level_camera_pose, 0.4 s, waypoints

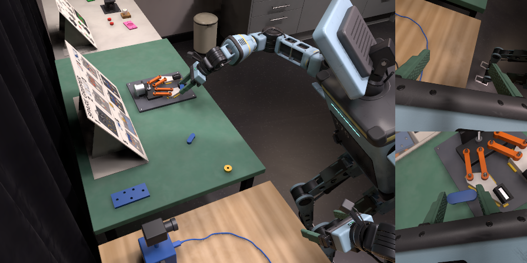R -56 851 1151, -71 71 -5, -6 1 100, 54. L 352 777 437, -34 71 62, 87 0 48, 110. Base. Camera 938, 1 70 71, 100 -1 0
R486713538429571495494501600054 L588694359466571562587500548110 B500500500

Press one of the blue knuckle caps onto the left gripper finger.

R472717546430570509512500599044
